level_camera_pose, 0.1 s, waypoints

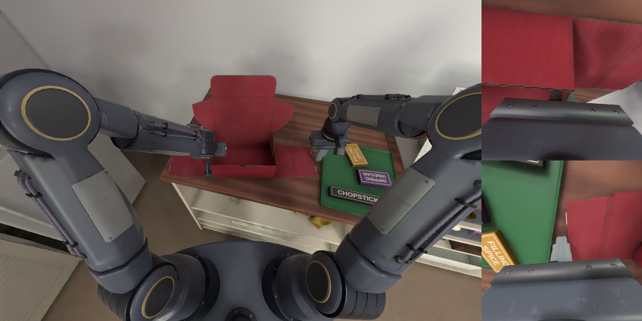R 292 579 420, 0 100 0, -100 0 1, 0. L -105 584 447, 0 85 53, -100 0 0, 2. Base. Head 0 55. Camera 1405, 0 82 57, 100 0 0
R573645355500600500400500501000 L474646362500585553400500500002 B500500500 E500500

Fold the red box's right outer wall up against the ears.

R571649355500600501400500501000 L474647362501584554400500501000 B501501500 E500498
